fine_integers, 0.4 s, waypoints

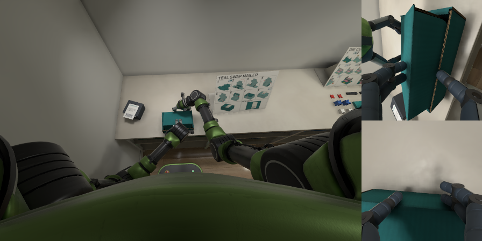R 558 -33 68, 21 13 -97, 16 -98 -9, 65, tips 0 -42 145, 12 39 147, -12 40 146. L 412 -10 111, 70 2 -71, -71 -2 -71, 51, tips 0 35 146, 12 -33 146, -12 -34 147. Base. Camera 91 -4 978, 38 -2 -92, -6 -100 0
55778,-3255,6829,-30035,-2297,-3326,6465,0,-4209,14478,1152,3940,14686,-1152,3990,14597,41200,-956,11121,-17858,17292,-7128,5105,0,3467,14603,1151,-3342,14622,-1152,-3353,14686,0,0,0

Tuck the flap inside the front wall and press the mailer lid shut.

55761,-3265,6829,-30032,-2304,-3335,6417,0,-4203,14576,1152,3975,14689,-1151,3964,14647,40047,-699,9594,-18525,17975,-6278,5262,0,3467,14503,1152,-3280,14690,-1152,-3653,14598,15,3,-1
